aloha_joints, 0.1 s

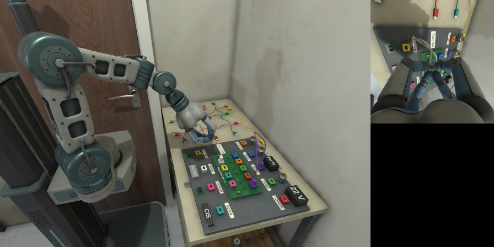R joints 83 -117 -3 126 27 29 59, 469 -68 125, 54 -11 -84, 59 -66 47, 10, tips 0 -18 156, 21 0 157, 0 10 153, -10 0 152. Torso joints 542. Base. Camera 295 -598 562, 14 82 -56, 98 -20 -5
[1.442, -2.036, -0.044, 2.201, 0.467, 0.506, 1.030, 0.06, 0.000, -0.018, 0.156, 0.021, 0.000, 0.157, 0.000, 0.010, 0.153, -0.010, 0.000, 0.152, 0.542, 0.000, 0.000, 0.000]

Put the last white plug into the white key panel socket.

[1.566, -2.049, -0.042, 2.186, 0.368, 0.520, 1.335, 0.00, 0.000, -0.009, 0.151, 0.004, 0.000, 0.148, 0.000, 0.003, 0.149, -0.003, 0.000, 0.149, 0.543, 0.000, 0.000, 0.000]
